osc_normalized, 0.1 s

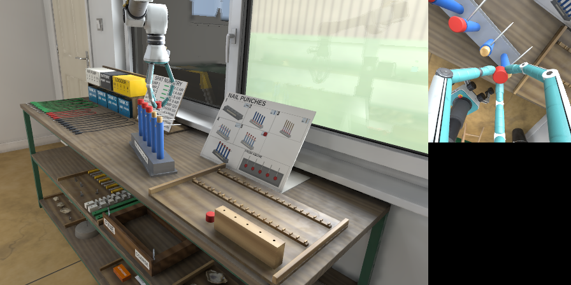R 329 -665 253, 0 0 -100, -89 -46 0, 20, tips 0 -15 197, 14 8 199, -16 9 199. Base. Camera -775 -554 509, 90 -27 -34, -27 -96 4

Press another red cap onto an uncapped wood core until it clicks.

[0.048, 0.009, -0.031, 0.000, 0.000, 0.000, 0.77, 0.000, 0.000, 0.000, 0.000, 0.000, 0.000, 0.000, 0.000, 0.000, 0.000, 0.000, 0.000]
